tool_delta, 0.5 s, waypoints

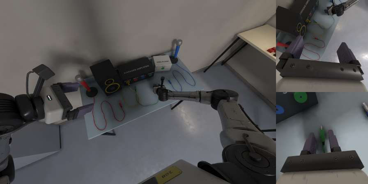R 167 716 410, -9 63 78, 99 0 11, 34. L -201 302 127, 53 67 52, 66 6 -75, 94. Camera 744, 0 90 44, 100 0 0

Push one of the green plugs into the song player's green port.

R498500506500500500466
